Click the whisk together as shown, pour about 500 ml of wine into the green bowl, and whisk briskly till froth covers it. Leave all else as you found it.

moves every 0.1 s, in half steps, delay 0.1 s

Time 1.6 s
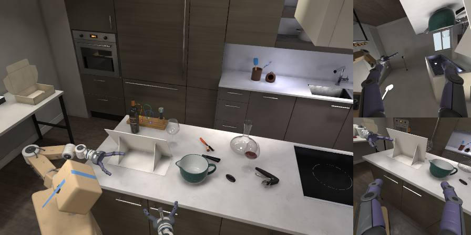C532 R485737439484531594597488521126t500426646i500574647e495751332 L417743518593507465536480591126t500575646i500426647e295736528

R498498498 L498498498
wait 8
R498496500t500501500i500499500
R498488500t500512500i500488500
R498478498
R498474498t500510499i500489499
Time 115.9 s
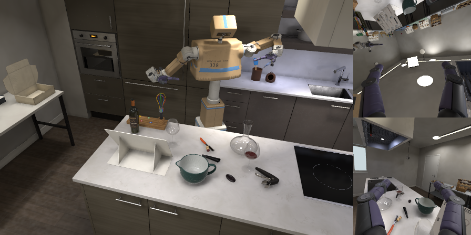C532 R492678665559481422420498440097t500443647i500557647e477710763 L671653708432507427570480432126t500575646i500426647e728641816

R404548535527550490500
R404552535525548491500
R408554532520546494500
R409556530518546500500
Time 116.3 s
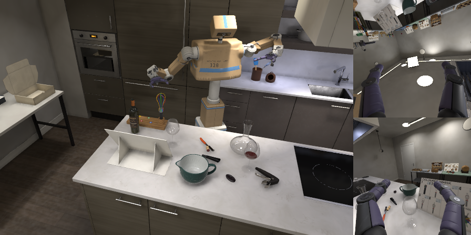C532 R471690671526494404405513473097t500443647i500557647e485713777 L671653708432507427570480432126t500575646i500426647e728641816

R409560528518544502500
R414566527516542504500e526502531
R418570526513538505500
R424578526510536509500
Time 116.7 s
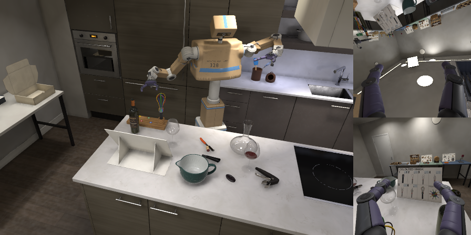C532 R451704678495506400401513506097t500443647i500557647e491714784 L671653708432507427570480432126t500575646i500426647e728641816

R425584522510534510500
R430586521510532510500
R434586520508528510500
R445592516506524508500
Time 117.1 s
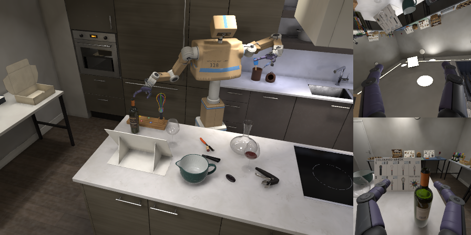C532 R434722683471512405405505530097t500443647i500557647e497718784 L671653708432507427570480432126t500575646i500426647e728641816

R463592510505518505500
R483594502503510503500
R496594499502506502500
R502584498
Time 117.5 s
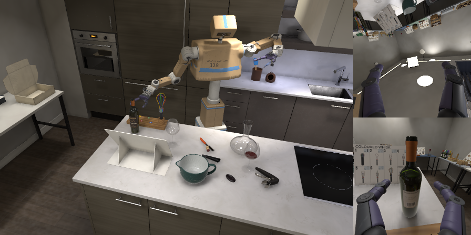C532 R427743685461513409408500540097t500443647i500557647e500721779 L671653708432507427570480432126t500575646i500426647e728641816

R502566498
R502544498
R500520500
R500508500
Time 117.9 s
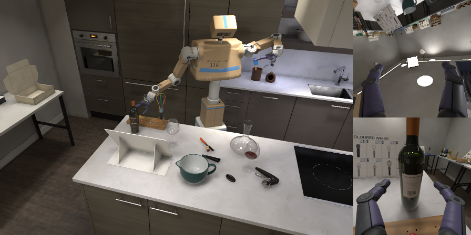C532 R427756685460513409409500541097t500443647i500557647e500723774 L671653708432507427570480432126t500575646i500426647e728641816

R500502500
hold
hold
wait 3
R504500501
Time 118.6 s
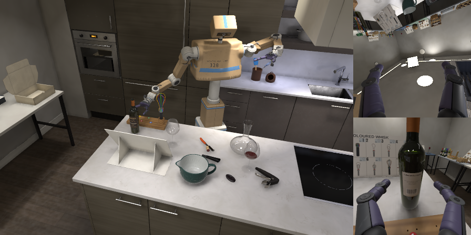C532 R427756685460513409409500541097t500443647i500557647e500723774 L671653708432507427570480432126t500575646i500426647e728641816

hold
R502498500
hold
R500498500
hold
R496500491
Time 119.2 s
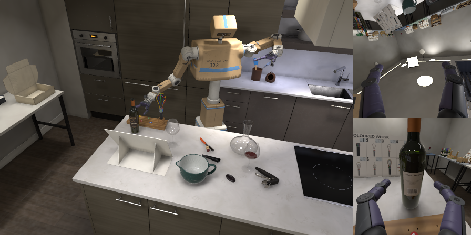C532 R428757685460513409409500541097t500443647i500557647e500723774 L671653708432507427570480432126t500575646i500426647e728641816

R490500481
R484502463
R477506448
R473508440
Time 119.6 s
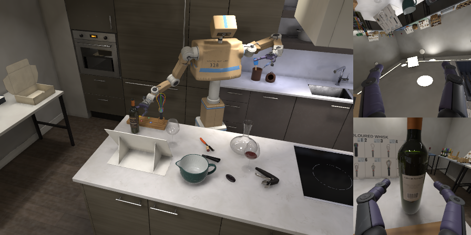C532 R426757679460513409409500540097t500443647i500557647e498723770 L671653708432507427570480432126t500575646i500426647e728641816

R473508438502500498500t500504500i500497500
R476508443t500505500i500495500
R478504452
R482502461i500495500
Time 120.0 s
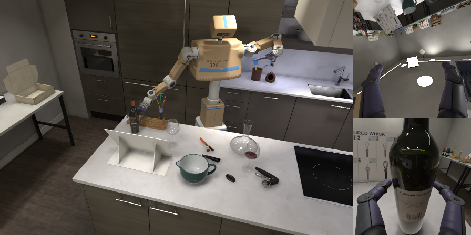C532 R420759666460513409408500540090t500447647i500554647e490720757 L671653708432507427570480432126t500575646i500426647e728641816

R485502468i500495500
R489502477t500501500
R493500486t500503500
R497498495t500504500
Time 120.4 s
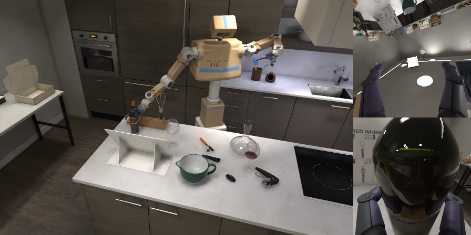C532 R417760659460514409408500540084t500448647i500549647e484716748 L671653708432507427570480432126t500575646i500426647e728641816

R498496500t500505500i500491500
Rt500500499i500499500
Rt500506500i500489500
Rt500500499i500498500
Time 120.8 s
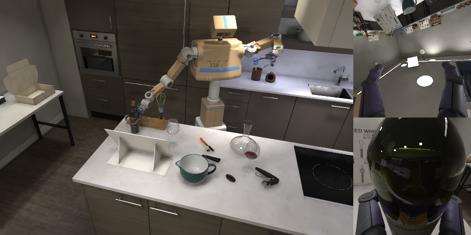C532 R417760658460514409409500540076t500452646i500544647e484716746 L671653708432507427570480432126t500575646i500426647e728641816

Rt500503500i500495500
Rt500503500i500495500
hold
Rt500505500i500495500
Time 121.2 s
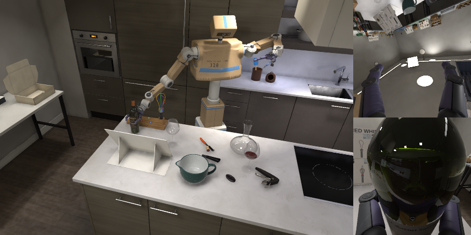C532 R417760658460514409409500540065t500456646i500538647e484716746 L671653708432507427570480432126t500575646i500426647e728641816

Rt500505500i500495500
Rt500505500i500495500
Rt500505500i500495500
Rt500505500i500495500
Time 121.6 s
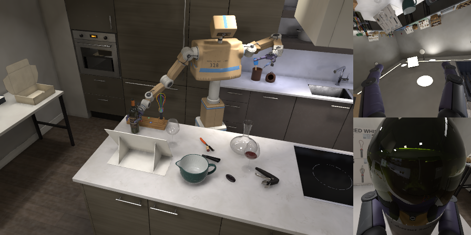C532 R417760659460514409409500540054t500462646i500533647e484716746 L671653708432507427570480432126t500575646i500426647e728641816

Rt500505500i500495500
Rt500505500i500501500
Rt500505500i500502500
Rt500505500
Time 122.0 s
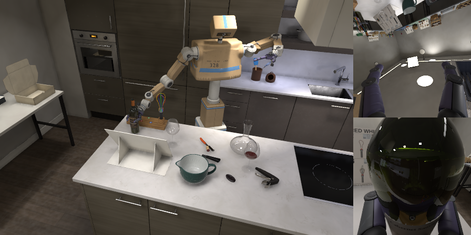C532 R417760659460514409409500540045t500468646i500530647e484716746 L671653708432507427570480432126t500575646i500426647e728641816

Rt500505500
Rt500505500
Rt500505499i500490498
Rt500503499i500489498
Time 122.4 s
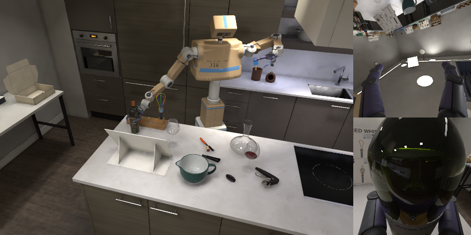C532 R417760659460514409409500540041t500474646i500532647e484716746 L671653708432507427570480432126t500575646i500426647e728641816

Rt500504498i500487497
R500490500t500507498i500491498
R502482500t500508498i500492499
R500462502t500509498
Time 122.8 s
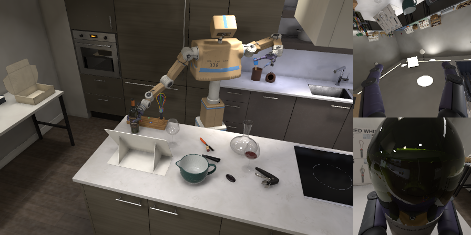C532 R417760659460514409409500540029t500476645i500522644e484716747 L671653708432507427570480432126t500575646i500426647e728641816

R495438505t500509498i500493499
R494422507t500510497i500492498
R492410508t500511497i500490498
R492400508
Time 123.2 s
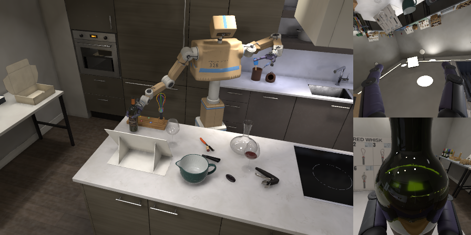C532 R415749659460513409409500541027t500477645i500520644e487718752 L671653708432507427570480432126t500575646i500426647e728641816

R492402506t500512497i500490498
R491402504t500513496i500489498
R490408506t500514495i500488497
R490406508
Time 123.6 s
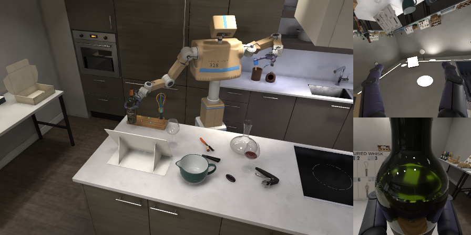C532 R413730660460513409409500541025t500477645i500519644e486718757 L671653708432507427570480432126t500575646i500426647e728641816

R488408509t500516495i500487497
R483412511t500516495i500486497e463472510
R476412513t500517494i500485496e457466509
R472412516e455460506
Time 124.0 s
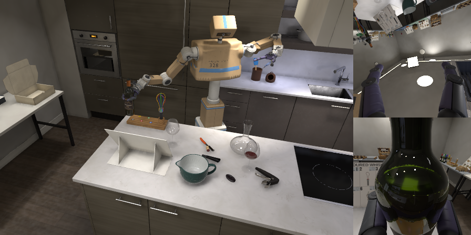C532 R410712662460513409409500541023t500478645i500517643e481715759 L671653708432507427570480432126t500575646i500426647e728641816

R470414516t500519493i500484496
R467416517
R464424521t500520492i500483495
R455432525t500521491
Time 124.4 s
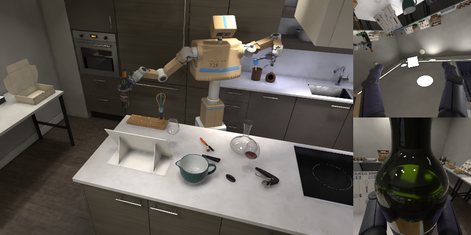C532 R402696665460513409408500540022t500478644i500516643e473707760 L671653708432507427570480432126t500575646i500426647e728641816

R449444527504500499500t500522491i500482494
R453456524
R469468520i500481494
R485480511t500523490i500480494
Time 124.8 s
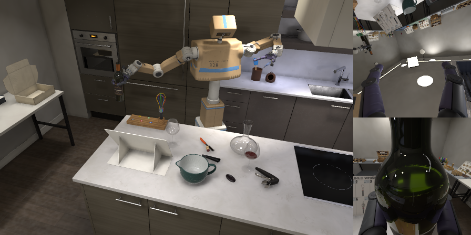C532 R392687669460513409408500540020t500478644i500515642e464696760 L671653708432507427570480432126t500575646i500426647e728641816

R499486506
Rt500524489i500479493
Rt500525489i500478493
Rt500526488i500477492
